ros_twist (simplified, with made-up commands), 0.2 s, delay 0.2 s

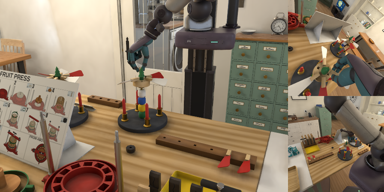R 414 -191 237, -2 6 -100, 40 -92 -6, 7, tips 15 35 124, 23 57 125, 6 58 125, -10 42 56, -22 42 51. Base. Camera 1442 183 537, -88 -31 -36, -32 95 -3

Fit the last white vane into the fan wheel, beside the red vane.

twist: {linear: {x: -0.004, y: -0.002, z: -0.026}, angular: {x: -0.01, y: -0.06, z: 0.01}}
gripper: {position: 0.000}
thumb: {thumb_x: 0.000, thumb_y: 0.000, thumb_z: 0.000}
index: {index_x: 0.000, index_y: 0.000, index_z: 0.000}
middle: {middle_x: 0.000, middle_y: 0.000, middle_z: 0.000}
ring: {ring_x: 0.000, ring_y: 0.000, ring_z: 0.000}
little: {little_x: 0.000, little_y: 0.000, little_z: 0.000}
cmd_vel: {linear: {x: 0.000, y: 0.000}, angular: {z: 0.00}}
